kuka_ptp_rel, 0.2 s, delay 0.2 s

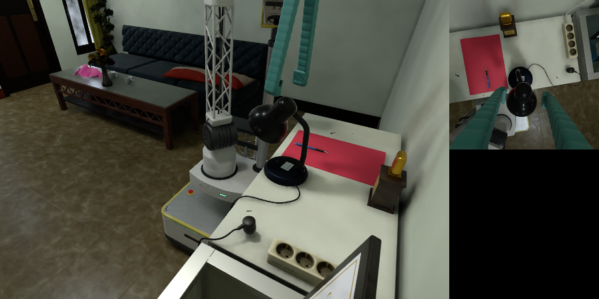R joints -56 -5 85 -2 100 -18, 337 395 324, 2 -2 -100, 96 -28 2, 110. Torso joints 122. Camera 1080 610 581, -73 -41 -55, -50 86 2

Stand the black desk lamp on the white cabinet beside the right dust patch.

; hold
